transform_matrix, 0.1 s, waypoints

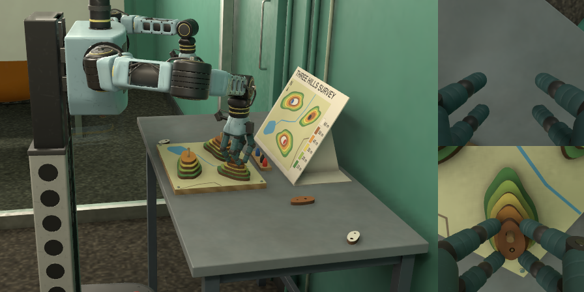R 445 -161 892, 0 1 -100, 77 64 0, 17, tips 19 -17 130, 19 16 130, -19 15 130, -19 -14 130. L 342 401 966, 0 0 -100, 78 63 0, 46, tips 19 31 131, 19 -31 131, -19 -31 131, -19 30 131. Base. Camera 163 -1782 1521, 13 93 -34, 99 -13 3
right matrix: -0.642 0.767 -0.002 0.445 0.767 0.642 0.010 -0.161 0.008 0.005 -1.000 0.892; gripper: 0.017; thumb: 0.019 -0.017 0.130; index: 0.019 0.016 0.130; middle: -0.019 0.015 0.130; ring: -0.019 -0.014 0.130
left matrix: -0.627 0.779 0.003 0.342 0.779 0.627 0.002 0.401 0.000 0.004 -1.000 0.966; gripper: 0.046; thumb: 0.019 0.031 0.131; index: 0.019 -0.031 0.131; middle: -0.019 -0.031 0.131; ring: -0.019 0.030 0.131
base: 0.000 0.000 0.000

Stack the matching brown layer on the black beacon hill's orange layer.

right matrix: -0.642 0.766 0.003 0.445 0.766 0.642 0.013 -0.161 0.009 0.011 -1.000 0.903; gripper: 0.030; thumb: 0.019 -0.023 0.130; index: 0.019 0.023 0.130; middle: -0.019 0.022 0.130; ring: -0.019 -0.022 0.130
left matrix: -0.624 0.782 0.002 0.342 0.782 0.624 0.001 0.402 0.000 0.002 -1.000 0.966; ring: -0.019 0.031 0.131
base: 0.000 0.001 -0.001
